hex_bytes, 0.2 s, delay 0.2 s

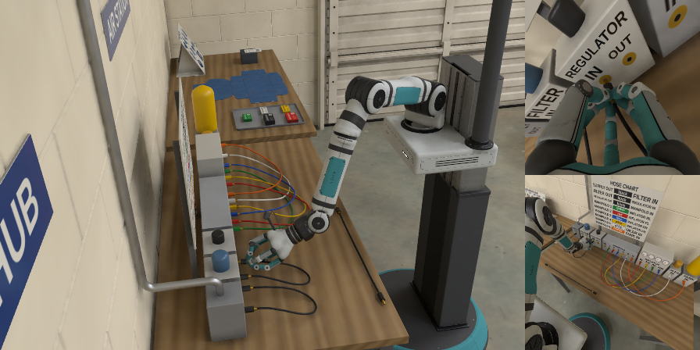R -93 1059 1333, -86 49 -12, 50 87 -5, 6, tips 0 -11 141, 10 -5 143, 9 7 142, -9 7 142, -11 -5 143. Base. Camera 1118, -3 49 87, 100 5 0

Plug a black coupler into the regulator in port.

7FB7F281D800800800E33800800800800800800800800800800800800800800800800800800
